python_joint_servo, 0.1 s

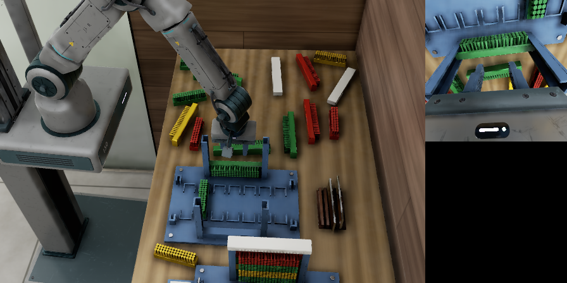R joints 5 36 -5 111 24 37 58, 526 -32 908, -1 20 -98, -100 -4 0, 44. Torso joints 565. Base. Camera 636 -889 1928, -13 65 -75, 99 15 -4
arm.servo_j([0.088, 0.635, -0.094, 1.946, 0.422, 0.651, 1.020])
arm.gripper.move(0.044)
torso.move(0.565)
base.move(0.000, 0.000, 0.000)

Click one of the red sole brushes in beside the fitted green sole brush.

arm.servo_j([-0.011, 0.609, -0.081, 2.005, 0.449, 0.596, 1.113])
